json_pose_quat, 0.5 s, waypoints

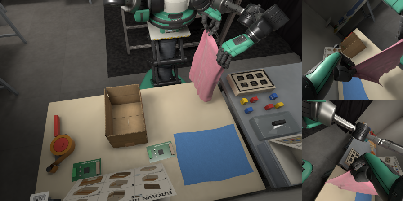R 361 82 1181, 8 0 -100, 0 100 0, 0, tips 14 51 120, 23 53 125, 4 56 126, -12 50 122, -28 52 110. L 564 86 1175, 5 0 -100, -1 100 0, 0, tips 19 -49 121, 22 -60 127, 4 -48 121, -12 -49 121, -27 -52 109. Base. Camera 1016 -305 1711, -50 9 -86, 17 99 0
{"right": {"position": [0.361, 0.082, 1.181], "rotation": [0.041, -0.001, 0.999, 0.000], "gripper": 0.000, "thumb": [0.014, 0.051, 0.120], "index": [0.023, 0.053, 0.125], "middle": [0.004, 0.056, 0.126], "ring": [-0.012, 0.050, 0.122], "little": [-0.028, 0.052, 0.110]}, "left": {"position": [0.564, 0.086, 1.175], "rotation": [0.027, -0.006, 1.000, 0.001], "gripper": 0.000, "thumb": [0.019, -0.049, 0.121], "index": [0.022, -0.060, 0.127], "middle": [0.004, -0.048, 0.121], "ring": [-0.012, -0.049, 0.121], "little": [-0.027, -0.052, 0.109]}, "base": [0.000, 0.000, 0.000]}

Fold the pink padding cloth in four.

{"right": {"position": [0.362, 0.093, 1.151], "rotation": [0.041, -0.001, 0.999, 0.002], "thumb": [0.020, 0.076, 0.104], "index": [0.019, 0.035, 0.116], "middle": [0.005, 0.046, 0.120]}, "left": {"position": [0.564, 0.097, 1.145], "rotation": [0.026, -0.006, 1.000, 0.001], "thumb": [0.020, -0.076, 0.103], "index": [0.019, -0.033, 0.115], "middle": [0.005, -0.047, 0.120]}}
